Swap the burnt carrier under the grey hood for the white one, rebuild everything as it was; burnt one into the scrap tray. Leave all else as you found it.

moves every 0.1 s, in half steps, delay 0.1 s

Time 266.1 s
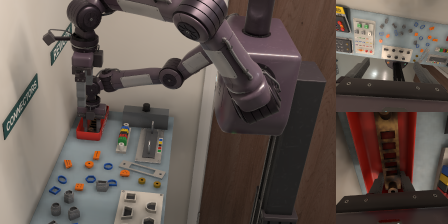C530 R442783682500600500600500495039e522696656 L456657536500600500502500600110e523584496

hold
R505496496
R506496493
hold
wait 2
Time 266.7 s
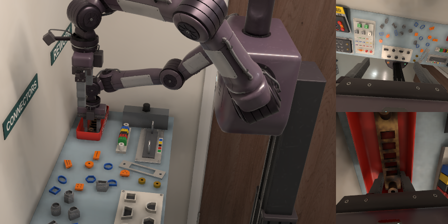C530 R443783682500600500600500495039e522696655 L456657536500600500502500600110e523584496

R503496497500500500510
hold
hold
hold
hold
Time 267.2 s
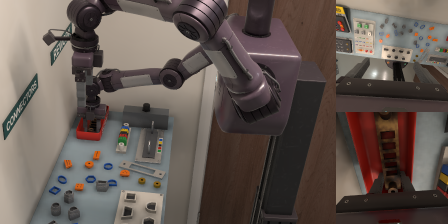C530 R442783682500600500600500495039e522696655 L456657536500600500502500600110e523584496

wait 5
R504496498
hold
hold
hold
R504482498
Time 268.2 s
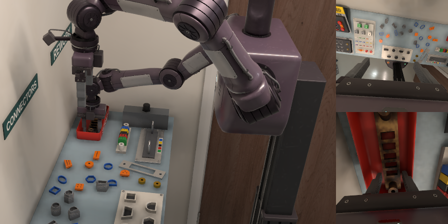C530 R442783682500600500600500495049e522696655 L456657536500600500502500600110e523584496

R506466498
R505454496
R505448496500500500503
R511452491
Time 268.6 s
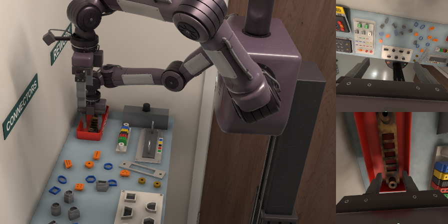C530 R443775682500600500600500495049e524698655 L456657536500600500502500600110e523584496

R522464486
R538474477500502500500
R550482470
R548492471500502500500
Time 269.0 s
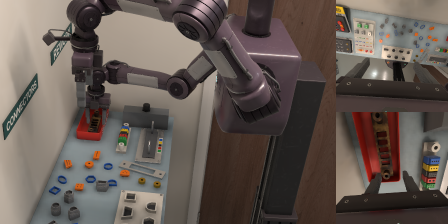C530 R448768678500600500600500494052e529704651 L456657536500600500502500600110e523584496

R538498477500502500500
R520500487
hold
hold
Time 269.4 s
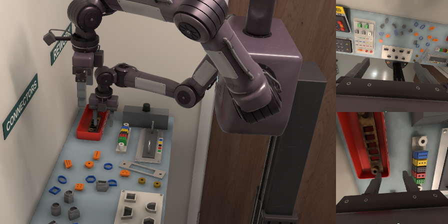C530 R455768675500600500600500493052e536709645 L456657536500600500502500600110e523584496

hold
hold
hold
B496500500
